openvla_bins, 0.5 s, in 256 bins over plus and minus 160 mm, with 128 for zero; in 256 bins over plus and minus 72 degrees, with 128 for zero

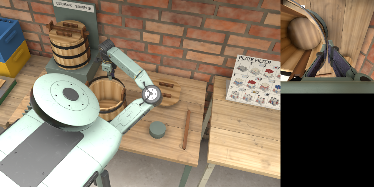R -177 -101 1634, 0 57 82, 26 -79 55, 3. Base. Camera 1423, 3 -66 -75

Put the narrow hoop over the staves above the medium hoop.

127 133 129 136 131 127 34 128 128 128
